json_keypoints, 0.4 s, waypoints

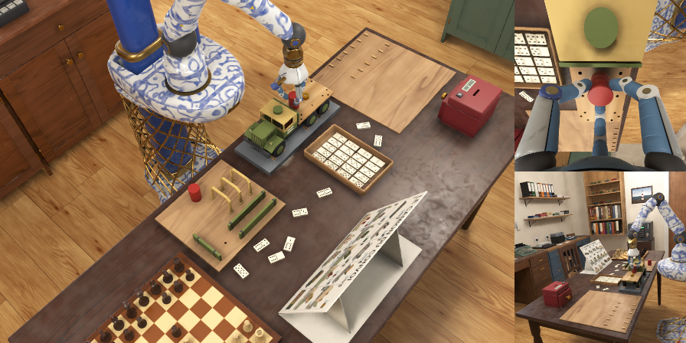R 391 159 146, 0 0 -100, -85 52 0, 30, tips 0 -22 146, 20 12 146, -21 12 146. Base. Camera 1156 -804 1398, -42 42 -80, 76 65 -6
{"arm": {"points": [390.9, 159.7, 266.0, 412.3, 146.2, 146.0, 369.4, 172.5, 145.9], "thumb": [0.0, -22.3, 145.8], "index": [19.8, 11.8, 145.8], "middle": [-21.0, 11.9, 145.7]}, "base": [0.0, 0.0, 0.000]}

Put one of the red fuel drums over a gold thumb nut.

{"arm": {"points": [390.3, 160.2, 258.1, 405.5, 150.5, 138.1, 375.1, 169.2, 138.1], "thumb": [0.0, -11.0, 141.1], "index": [5.3, 2.8, 138.9], "middle": [-6.7, 2.5, 138.7]}}
